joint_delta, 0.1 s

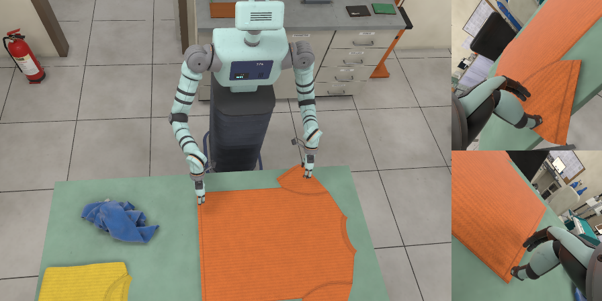R joints 27 24 -9 92 43 -89 44, 550 -257 867, -1 0 -100, 100 0 -1, 43, tips 13 11 104, 17 67 105, 4 67 105. L joints 10 18 -5 113 41 -96 43, 456 255 860, 0 0 -100, -100 1 0, 41, tips 13 -12 104, 17 -66 105, 4 -67 105. Torso joints 300. Base. Camera 1106 -287 2289, -48 10 -87, 10 99 6

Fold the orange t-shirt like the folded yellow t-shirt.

R494499490470479549481494t500501500i500499500m500498500 L492502491480479541487488t500498500i500502500m500501500 B500500500
